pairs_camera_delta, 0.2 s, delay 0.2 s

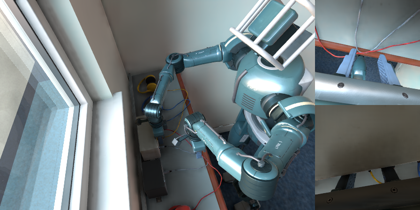R 14 161 1124, 15 66 74, -15 -72 67, 44. L 170 196 974, 16 65 74, -15 -73 67, 44. Base. Camera 986, -16 -65 -74

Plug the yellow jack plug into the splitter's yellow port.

R: position x=+2 y=-6 z=-6 rotation rx=+0.1 ry=+0.0 rz=+0.0 | L: position x=+0 y=+0 z=+0
